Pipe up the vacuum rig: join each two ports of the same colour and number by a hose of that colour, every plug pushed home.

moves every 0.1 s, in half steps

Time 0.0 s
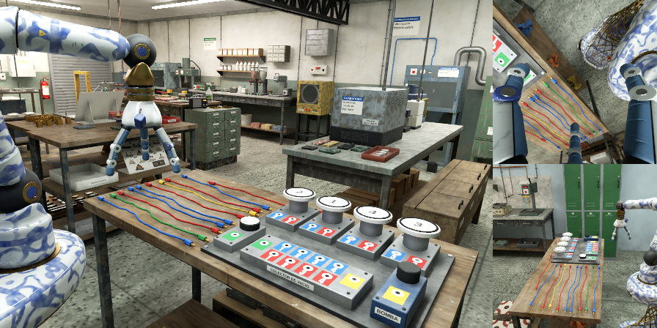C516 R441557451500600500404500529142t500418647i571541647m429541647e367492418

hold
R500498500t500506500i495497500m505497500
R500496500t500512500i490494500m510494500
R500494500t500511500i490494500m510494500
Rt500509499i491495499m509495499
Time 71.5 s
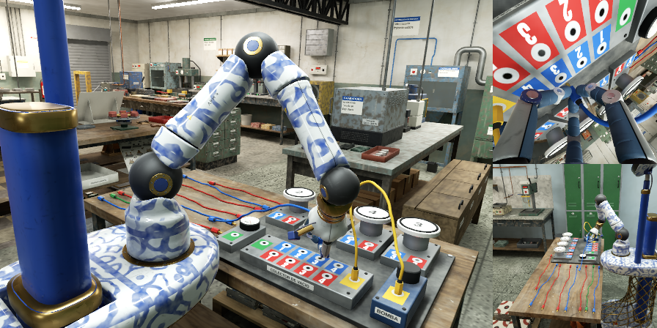C516 R548604450506579561507438578010t500485643i511504645m488504645e504494449

hold
hold
R498502500500500498500
R498506498501500496500
R498508498499500496500
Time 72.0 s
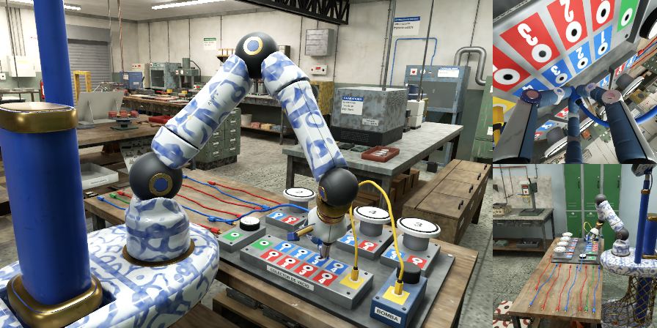C516 R548604450507579561506438578010t500485643i511504645m488504645e505494449

R498510498
R500512500500500498500
R500512498500500498500
R500512500
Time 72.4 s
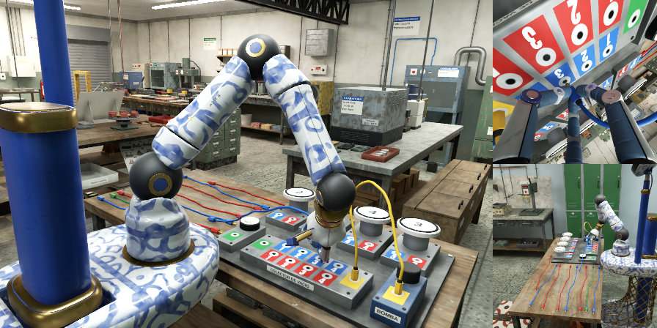C516 R548607449508579561505438579010t500485643i511504645m488504645e506495449

R500512500
R500510500
R500506500
hold
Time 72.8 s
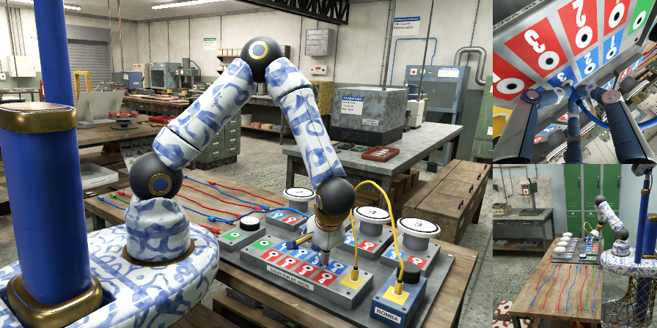C516 R548609449508579561505438579010t500486643i511504645m488504645e507497449

hold
R500506502489500502500t500518489i469486476m530486477
R500510502481500503500t500525483i463482465m537482466
R501514504477500502500t500526482i462481463m538482464
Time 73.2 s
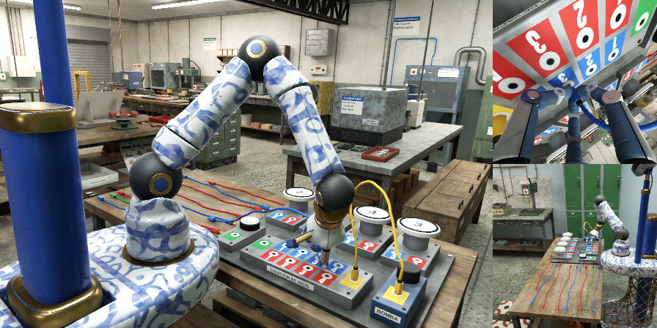C516 R548609449507582556505444582009t500487643i511505644m489505644e505496451

R501516504475502504500m538481464
R499516504475502504500t500523484i462480462
R499518504475500504500
R500522500t500523484i463479464m537479464
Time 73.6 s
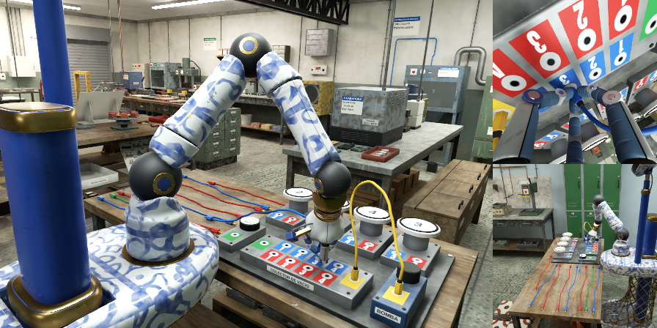C516 R548611450506591542507458590007t500489641i510506644m489506644e501494457

R500524500
R498524500496500501500
hold
hold
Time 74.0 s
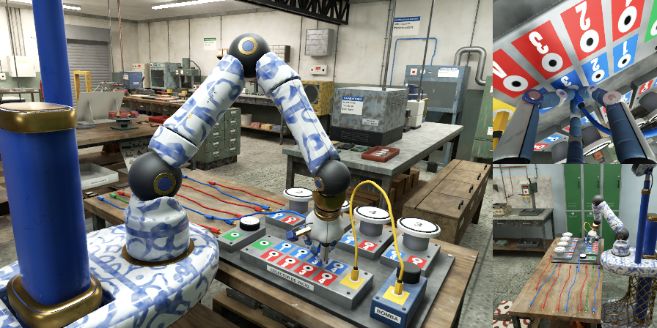C516 R548612450506592539507460592007t500491640i510508644m489507644e501494458

hold
R500524500
R500528500t500519486i464477463
hold
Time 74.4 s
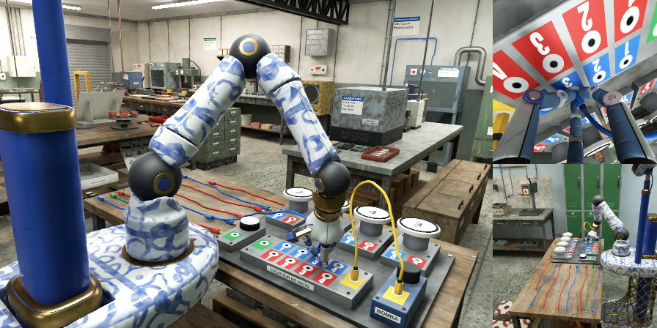C516 R548613449506592539507460592006t500493638i509509644m490508644e501495458

hold
Rt500517489
hold
R500520502t500513493i470480475m530481475
R500508502t500504498i488492494m512492494e502506511
R500496500t500499500i500500501m500500501e492498511
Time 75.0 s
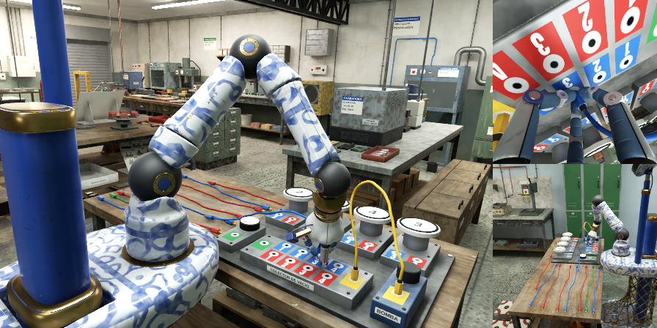C516 R548613449506592539507460592007t500493638i510509645m489509645e501495458

R500488502488500502500
R500480502477500504500i499500499m500500499
R499474504471500505500t500501499
R501476504467500505500m502499498
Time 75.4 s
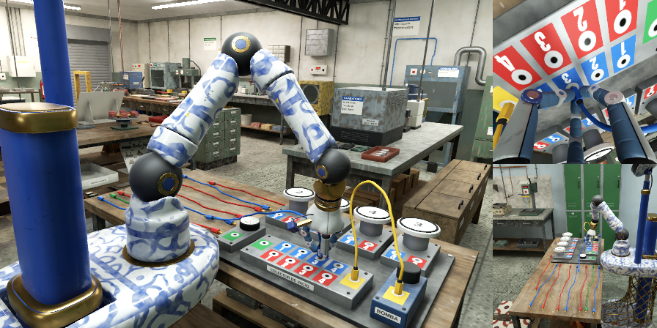C516 R548609449503596526508473596011t500491638i512510646m487510646e495493464

R501476504467500505500i498499498
R501478504471500503500t500487507i498496498m501497499
R502484502484500501500t500493506i491492495m508493496
R500492500t500500501i486489491m514490491
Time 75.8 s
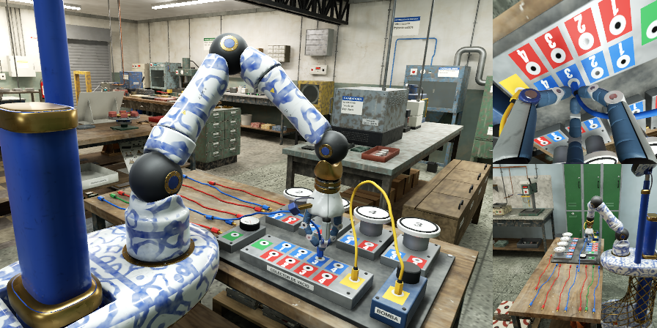C516 R548605450501600508508492599012t500484643i510507644m489507644e488493472

Rt500510495i483489488m517490489
Rt500495503i505504503m495504503
Rt500495506
hold
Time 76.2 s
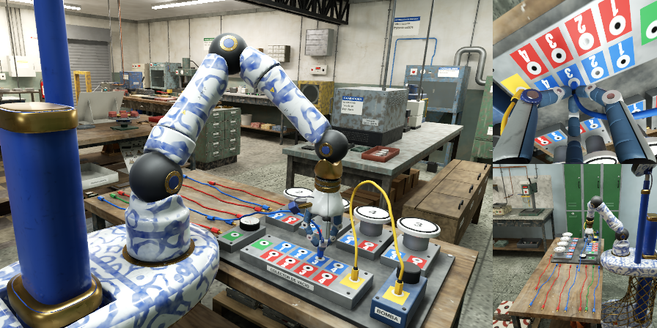C516 R548604450501600507508493599012t500484645i511506645m489505645e488493472

Rt500502501
R500502500t500506500
R500508500
R500512500i499499500m501500500
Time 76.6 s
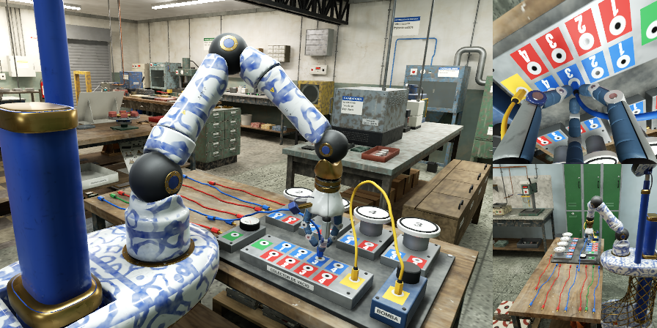C516 R548605449501600507508493599013t500488647i514508647m486508646e489493472

R500514500t500506496i490494495m510495495
R500514500t500511493i483490490m517491491
R500516500t500508495i486492493m512493494
R502518500t500509495i485491492m513493493
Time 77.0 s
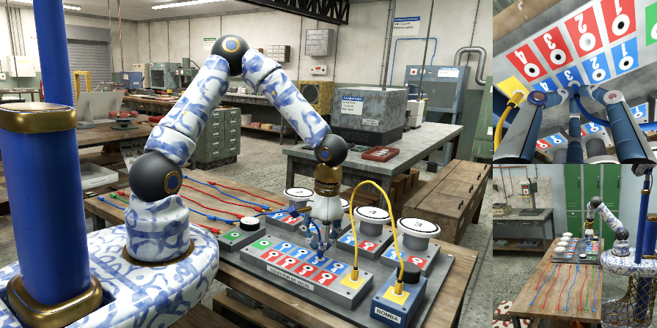C516 R548607450501600507508492599008t500491645i512507646m489506645e490494472

R500520500t500510495i483490491m515492492
R500522500t500512494i481489489m517490490
Rt500513493i479488487m519489488
hold
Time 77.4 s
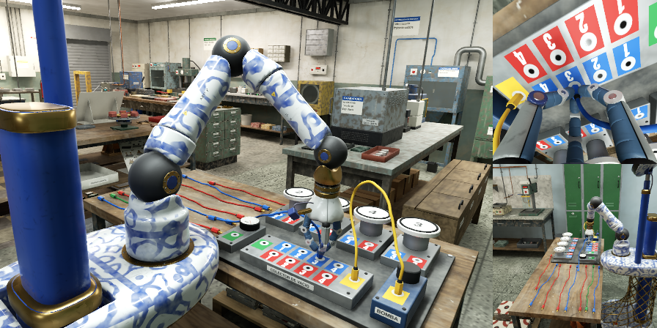C516 R548608449501600508508492599008t500491644i512507645m489507644e491494472

hold
R502496500t500509495i486492492m513492493
R500494500t500502499i496498499m503498499
R500494500t500499500i500501500m500501500
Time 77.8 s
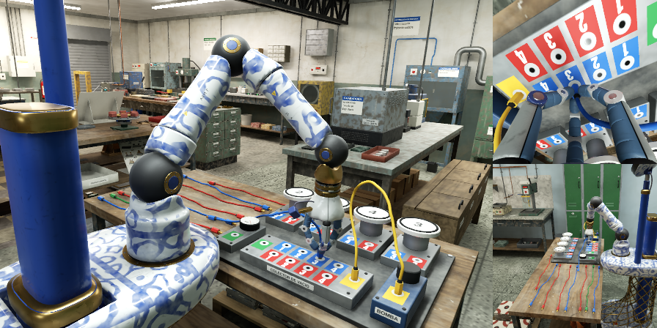C516 R549607449501600507508493599010t500490645i513508646m488507645e490494472

R498492500i501501500m499501500
R500490500498500502500t500499499i501501499m499501499
R500488500t500499499
R500490500
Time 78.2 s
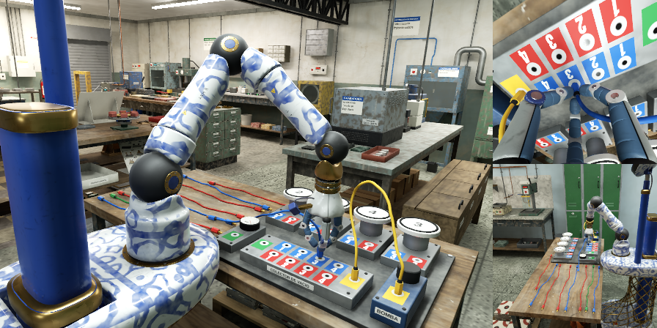C516 R548605449500600506508494599013t500489644i514509645m487508645e489494472

R500492500t500498502i500499501m499500502
R500492500t500500502i498498501m500499502
Rt500501502m501499502
R500498500t500503501i496498500m503498500
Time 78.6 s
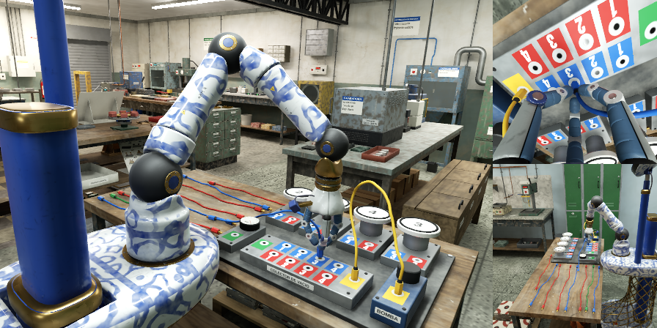C516 R548604449500600506508494599012t500488646i513507646m487507647e488493471

Ri496498500m504498500
Rt500501500i499500500m501499500
Rt500505498i494496497m507496497
Rt500501500i497498500m502499500
